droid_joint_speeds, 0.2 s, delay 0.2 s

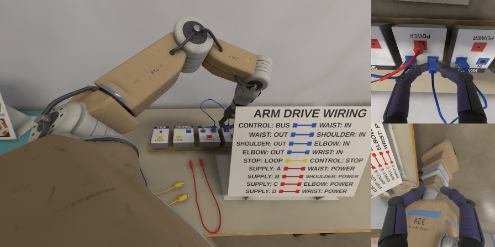R joints 146 48 -124 101 -84 58 -98, 315 -300 1094, -20 36 -91, -57 -80 -19, 28, tips 0 -23 146, 0 22 146. L joints 113 13 -128 74 -67 17 115, 510 258 907, 14 16 -98, -82 57 -2, 9, tips 0 12 145, 0 -13 146. Torso joints 465. Base. Head 50 44. Camera 77 62 1339, 46 56 -69, 77 -64 0

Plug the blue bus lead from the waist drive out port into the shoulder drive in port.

[0.00, 0.00, 0.00, 0.00, 0.00, 0.00, 0.00, 0.78, 0.000, 0.000, 0.000, 0.000, 0.000, 0.000, 0.00, 0.00, 0.00, 0.00, 0.00, 0.00, 0.00, 1.00, 0.000, 0.000, 0.000, 0.000, 0.000, 0.000, 0.000, 0.000, 0.000, 0.00, 0.00, 0.00]
